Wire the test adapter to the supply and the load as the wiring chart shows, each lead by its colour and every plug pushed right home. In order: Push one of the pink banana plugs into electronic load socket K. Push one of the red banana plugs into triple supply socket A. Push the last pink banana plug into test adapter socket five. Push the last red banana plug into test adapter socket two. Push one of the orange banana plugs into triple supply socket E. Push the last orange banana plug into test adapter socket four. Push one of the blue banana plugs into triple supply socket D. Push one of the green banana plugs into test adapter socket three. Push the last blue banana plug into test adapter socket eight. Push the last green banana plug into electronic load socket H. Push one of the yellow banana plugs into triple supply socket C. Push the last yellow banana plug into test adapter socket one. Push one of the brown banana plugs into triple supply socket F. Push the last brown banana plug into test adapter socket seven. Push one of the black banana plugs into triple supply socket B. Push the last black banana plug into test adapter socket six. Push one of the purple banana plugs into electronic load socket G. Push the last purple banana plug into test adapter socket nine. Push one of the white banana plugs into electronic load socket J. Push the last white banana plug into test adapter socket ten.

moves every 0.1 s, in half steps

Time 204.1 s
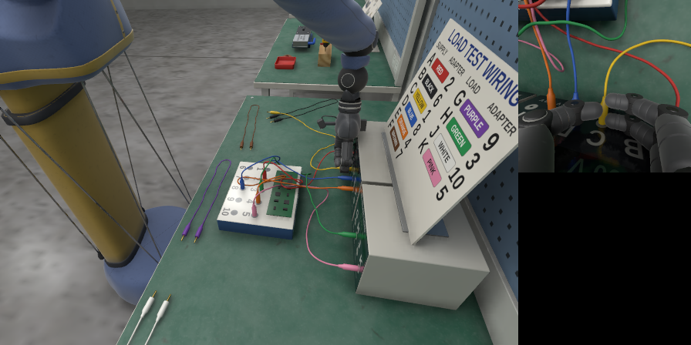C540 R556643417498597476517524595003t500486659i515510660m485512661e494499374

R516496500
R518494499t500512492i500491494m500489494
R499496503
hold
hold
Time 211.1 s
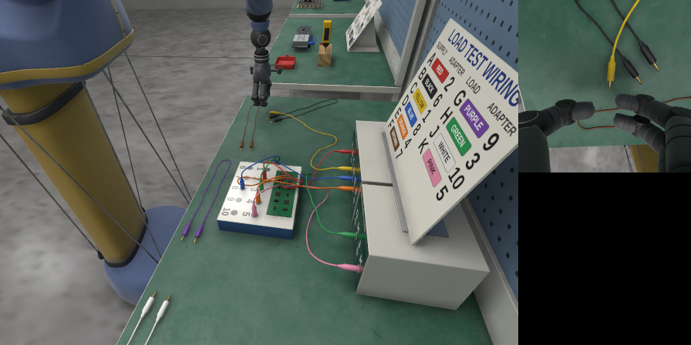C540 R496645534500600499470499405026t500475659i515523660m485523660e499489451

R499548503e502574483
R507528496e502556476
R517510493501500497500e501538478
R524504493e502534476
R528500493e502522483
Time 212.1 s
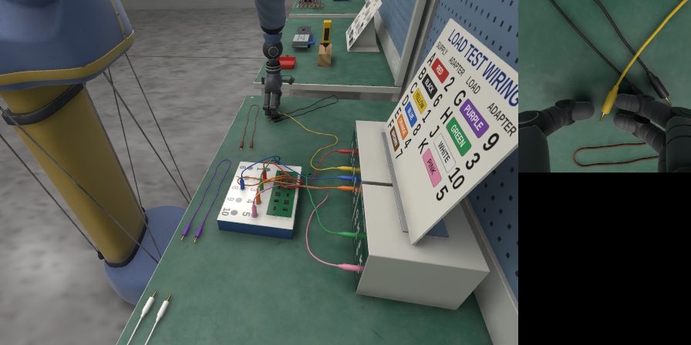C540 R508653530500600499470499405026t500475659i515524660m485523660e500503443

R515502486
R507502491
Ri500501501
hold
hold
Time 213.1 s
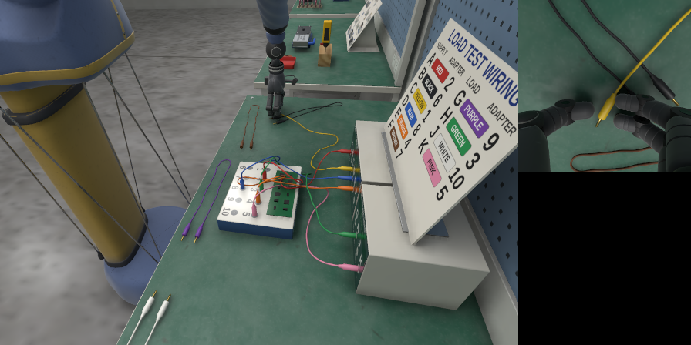C540 R511653528501600499470499404026t500475659i515523659m485523660e500502442

Ri500502502
R497502499503502501500
R498502497503508501500i500503502
R499504494502514499500
R499504494500516500500
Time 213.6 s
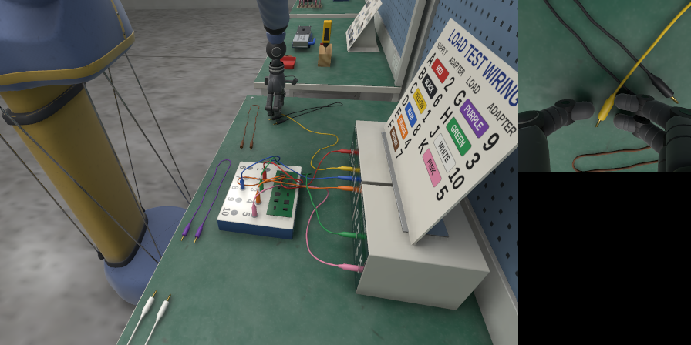C540 R511653528501600499465500406026t500475659i515523660m485523660e500503441

R498504497501516502500
R498504497503516501500i500504503
R497504495502516499500
R496504493502514499500
R497504495502514499500i500506504
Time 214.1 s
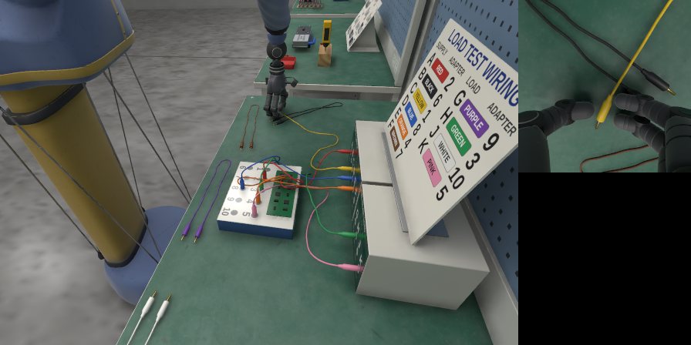C540 R511653526500600499452499412026t500475659i515523661m485523660e500505438

R498500497502516499500i500503501
R498502497503516501500i500503501
R500500496503516501500
R500500496500516500500
R498500497500516500500i500502500
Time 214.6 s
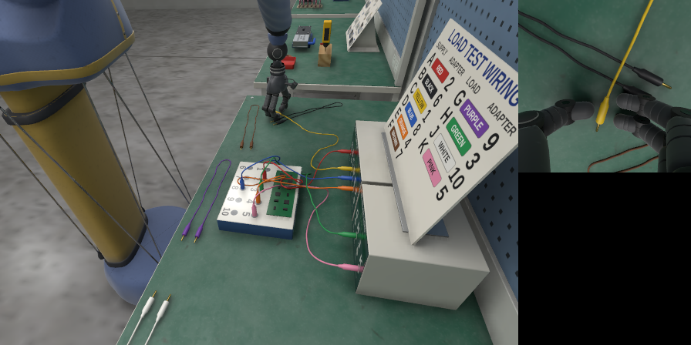C540 R511653525500600499440500420027t500475659i515525661m485523660e500507436

R497500499502512499500i500501500
R497498499502506499500
Ri500500499
Ri500499499
Ri500498499
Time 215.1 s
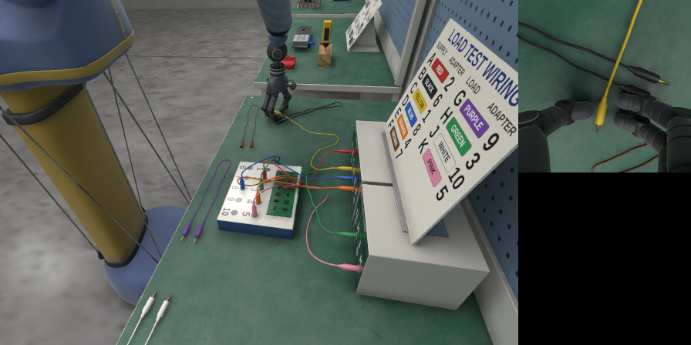C540 R511653525500600500436500424027t500475659i515525661m485523660e500508434

hold
hold
hold
Rt500505500i500495500m500495500
hold
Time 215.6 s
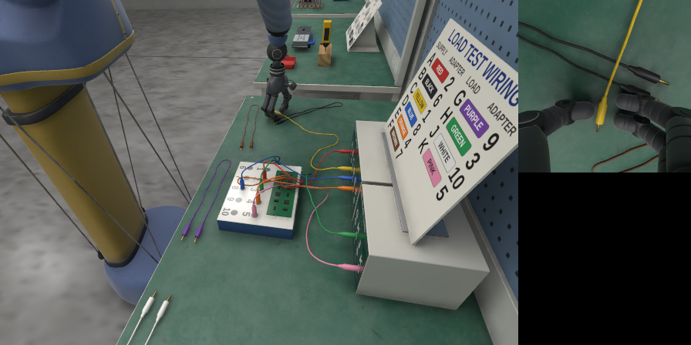C540 R511653525500600500436500423024t500476659i515523660m485523660e500508434

Ri500495500m500495500
Rt500503500i500495500m500495500
Rt500503500i500495500m500495500
Rt500503500i500495500m500495500
Rt500504500i500495500m500495500
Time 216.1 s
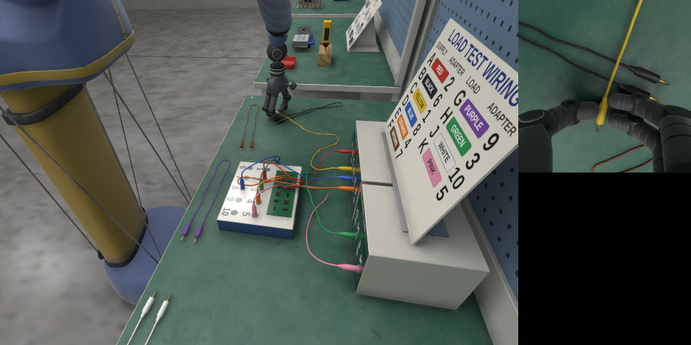C540 R511653525500600500436500423011t500482659i515515660m485515660e500508434

Rt500504500i500495500m500495500
Rt500504500i500495500m500495500
Rt500499500i500499500m500495500
R498500501t500503497i500498498m500498498
Ri500497498
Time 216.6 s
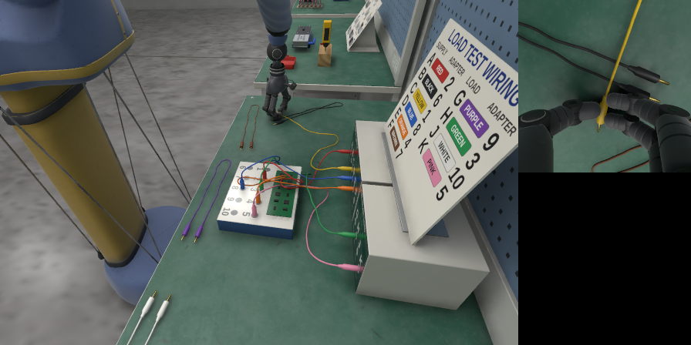C540 R511653525500600500436500423005t500483659i515511660m485510661e500508434

Rt500506497i500496498m500497498
Rm500495498
Rt500506498
Rt500506497i500496498
hold
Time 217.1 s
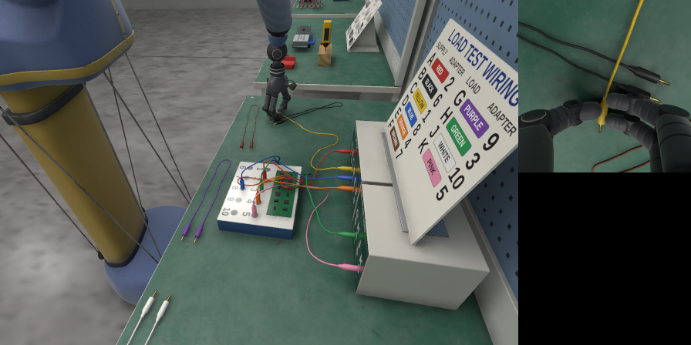C540 R511653525500600500436500423004t500485659i515511660m485511660e500508434

Rt500507497i500495498m500493497
R495486503
R492462507498504501500t500508495i500494497m500493496
R494440501497518499500
R500430488497536499500t500509494m500492495
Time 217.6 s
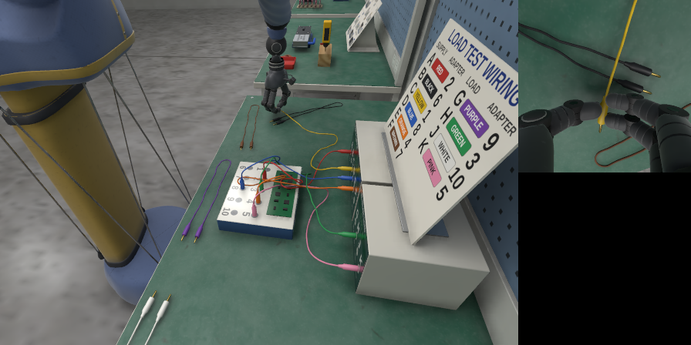C540 R511646525500600499431500427004t500485659i515511660m485511661e501505433

R512434472496558498500e505476469
R522446459496578498500t500510494i500493496m500491495e504488463
R528456453495588499500
R532458451493590500500e500500465
R531460450494590501500t500511493i500492495m500490494e503470477
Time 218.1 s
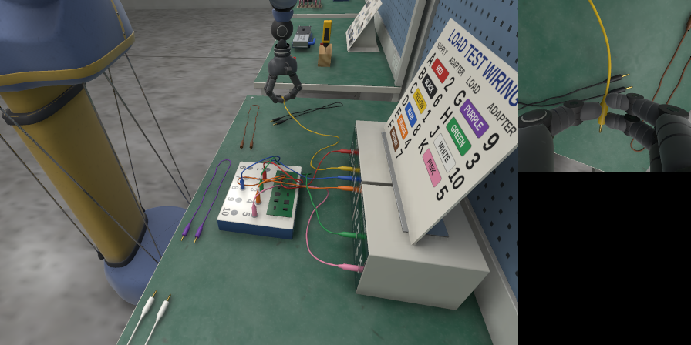C540 R517632514500600495400500490003t500485659i515510660m485511661e502501422

R531456450494592501500e505444485
R531454450492592502500t500512492i500491495m500489493e503444485
R531456450493590504500e500456477
R532456449494590506500e500464468
R532458449496590505500e497466463
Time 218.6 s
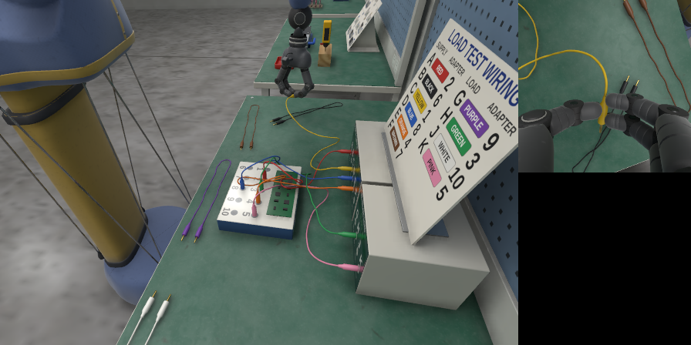C540 R526621499492599492428499569003t500485659i515510660m485511660e502487414

R533456450496592505500e496486449
R531456450497592506500e495520431
R531454447498592508500e492530423
R526460445499590510500e490528423
R523462445503590512500e484528414
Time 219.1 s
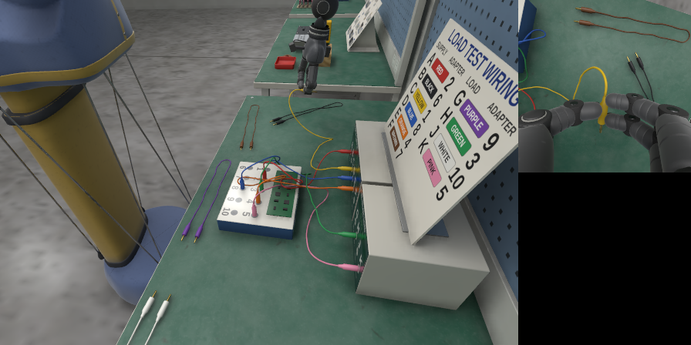C540 R534609485483598502506499600003t500485659i515510660m485511660e499488394

R518462443504590514500e478528406
R512464442507588517500e468538394
R504468440514588520500e461548377
R500466440518584519500
R492472442522578517500
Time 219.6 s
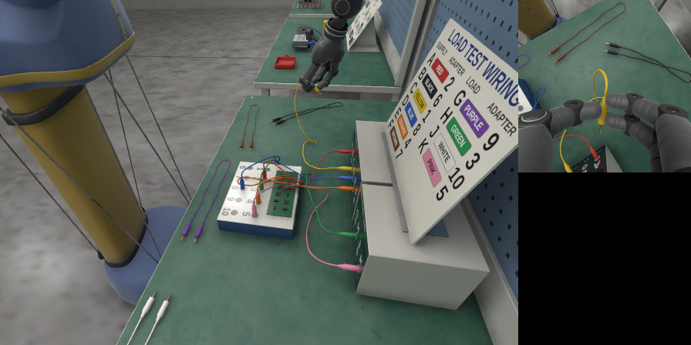C540 R538600469479594528579499562003t500485659i515510660m485511660e489498362

R488478447524572514500
R487480450527566510500e408560366
R483482452529564506500e395558369
R482482453530562503500e385560375
R482484453530562499500e376558383
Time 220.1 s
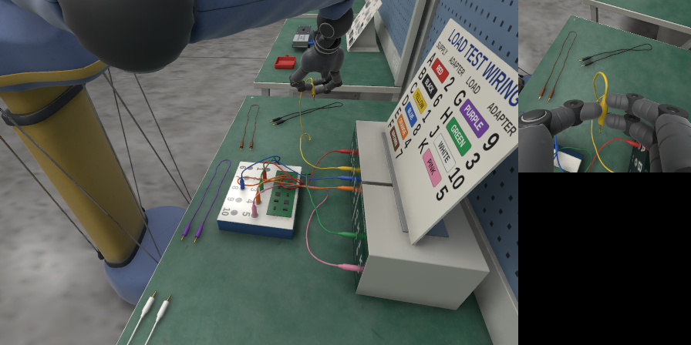C540 R535594455499582557600500503003t500485659i515510660m485511660e463513327

R483484455530562496500e369552391
R480482454530566492500e363546400
R477480453530570487500e358538407
R476480451531574482500e358532419
R476478451529576478500
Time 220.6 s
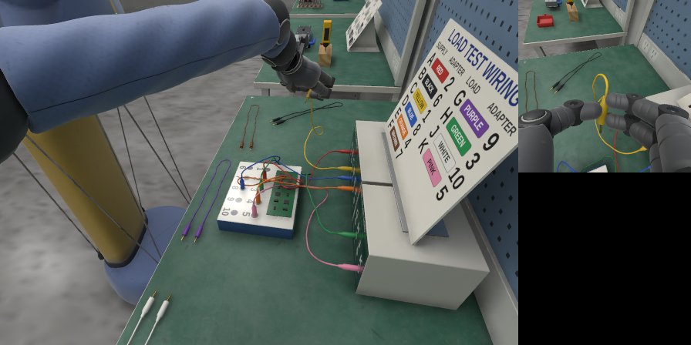C540 R531589441545564562582499442003t500485659i515510660m485511660e429523302

R477480453525572476500
R481484463519562477500
R486488471513550479500
R487490478508546479500
R485494479508542482500e477560511
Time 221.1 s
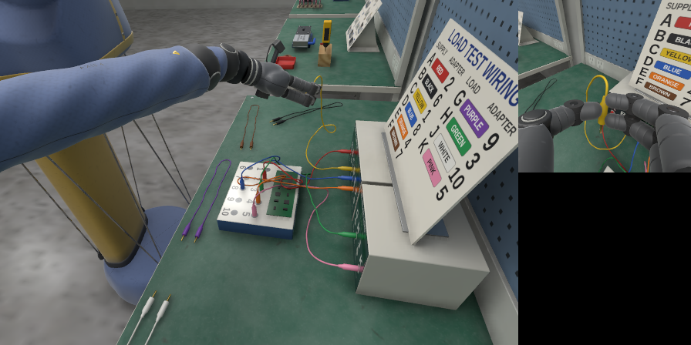C540 R528584430582545536540500408003t500485659i515510660m485511660e411533296

R481500483506534483500e483566519
R481504491503528485500
R482506492501526486500
R482506492501526486500
R481508491501526486500e485624565
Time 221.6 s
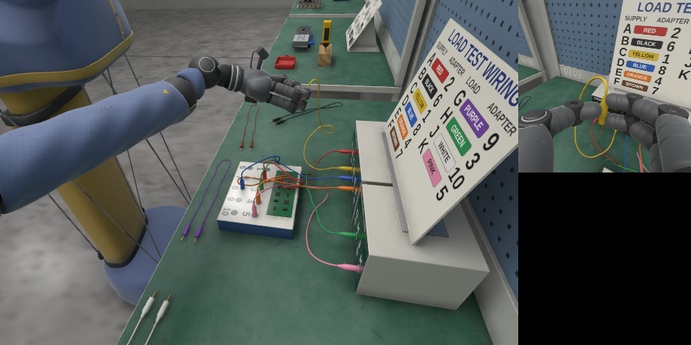C540 R524585425593533515515501401003t500485659i515510660m485511660e409553304

R482508492501526486500e477638579
R473520493498528485500e471648593
R456536496497530483500
R444548496498532480500t500512493i500492496m500488493
R442552497496532481500
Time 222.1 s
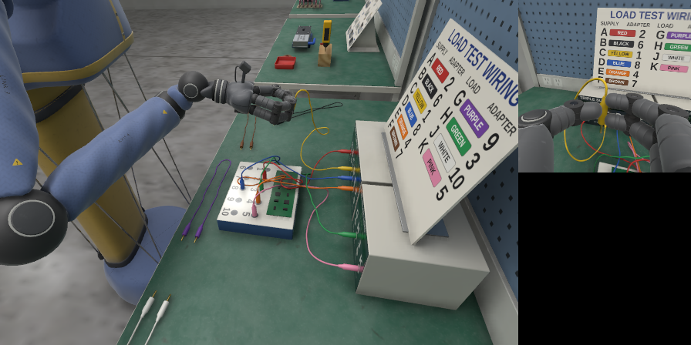C540 R516591421598521494493501400003t500485659i515510660m485511660e400586325

R446550499495528484500e424610596
R450546502496524486500e405596588
R451546503496520486500e401580581
R452544505495518487500e406566576
R456558505496516489500e400558575
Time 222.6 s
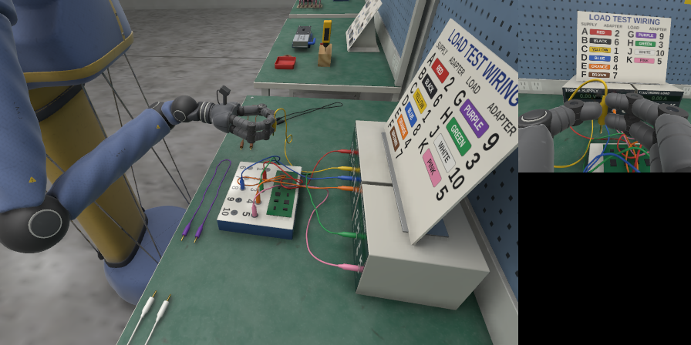C540 R503603420596508475474500403003t500485659i515510660m485511660e377609347

R465580504497514490500e386552578
R476582502496510493500e397538570
R486566504e424522549
R495540503e457510525
R498516504
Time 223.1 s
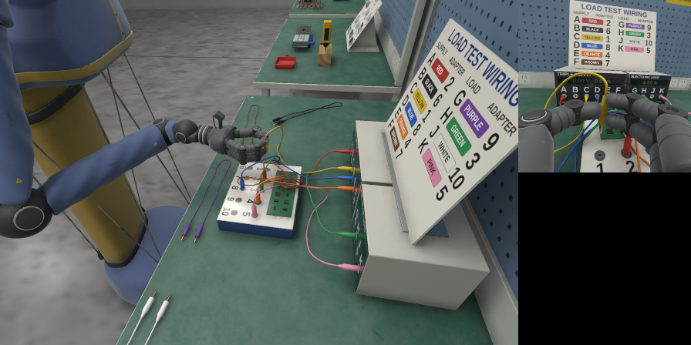C540 R498621420594503467467500405003t500485659i515510660m485511660e354618362

hold
hold
hold
hold
hold
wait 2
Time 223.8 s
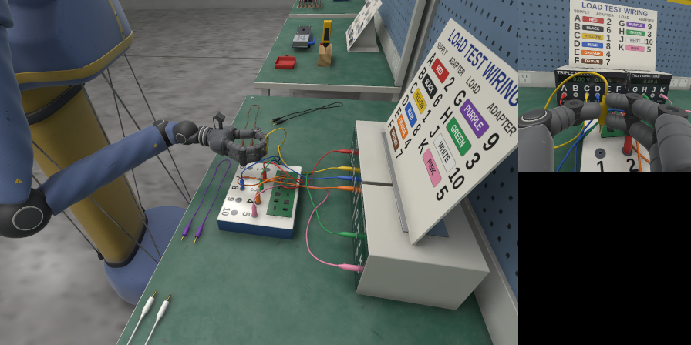C540 R498621420595503468468500405003t500485659i515510660m485511660e354618362

R498520504496500500500e480504514
R498542504491500501500e459510529
R496546505491500501500e453510534
R498538504e460508530
R501528502498498501500e475504517
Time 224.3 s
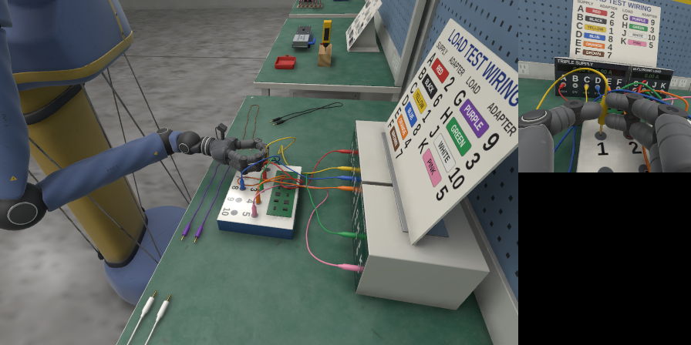C540 R498632420594502467467495406003t500485659i515510660m485511660e345621370

R500518500
R500506500
hold
hold
hold
R499494503
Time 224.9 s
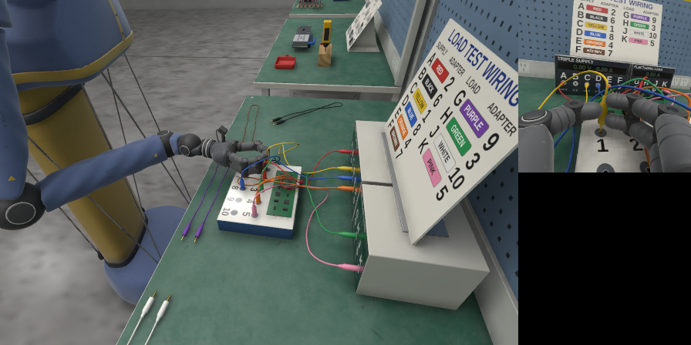C540 R498633420595502468468495405003t500485659i515510661m485511660e344621370

R499486503
R498486501
hold
R497494502499500498500
hold
hold
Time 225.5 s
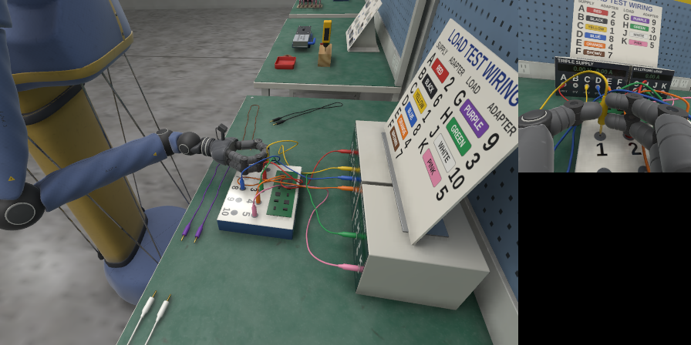C540 R498631420595502468468494405003t500485659i515510661m485511660e344621370

R499498503
R499500503
R499504503498502497500
R499508503494502494500
R501512502
R500510500
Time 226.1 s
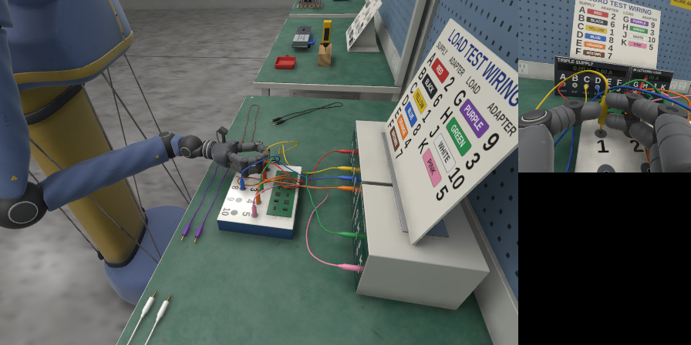C540 R499633420594499467467493406003t500485659i515510661m485511660e344621372

hold
hold
hold
R499498503501500502500
R499500503503500505500
R497502502503500510500
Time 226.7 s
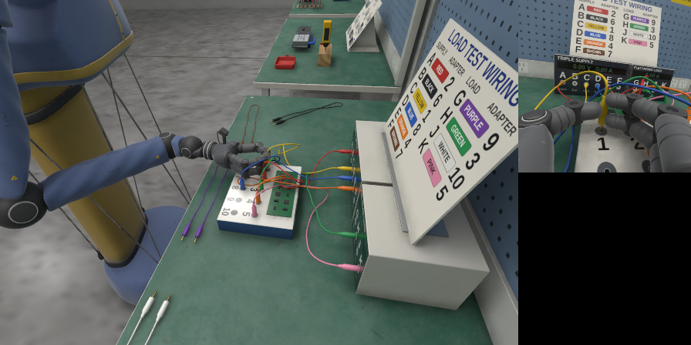C540 R499634420594501467467493406003t500485659i515510661m485511660e344621372

R497504502504500511500
R497504502503500510500
R497504502501500502500
R497506502498500497500e504496491
R497510502
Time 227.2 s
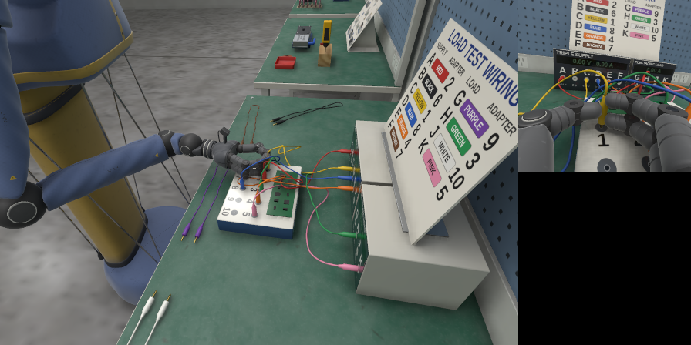C540 R499635420594505467467493406003t500485659i515510660m485511660e344621371

R497512502
R497516502
R499518503t500513492i500490494m500488494
R499518503
R498518501
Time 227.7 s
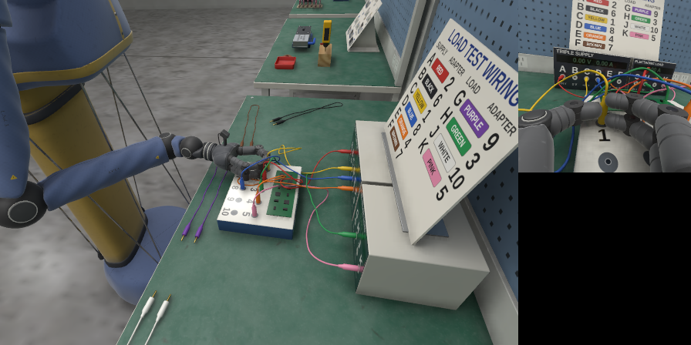C540 R499637420594504467467493406003t500485659i515510660m485511661e344621372

R501498502500500500500
R499498503
hold
hold
hold
hold
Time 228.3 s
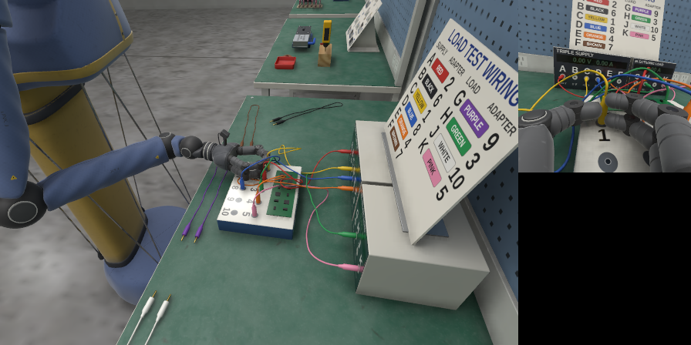C540 R498637420594504467467493406003t500485659i515510660m485511661e344621372

hold
Rt500511493i500492495m500490495
R499498503500498500500t500504496i500499497m500498497
Rt500497499i500507499m500505499
R499498503500500500500t500495500i500509500m500507499
R498498501t500494500i500508501m500508500
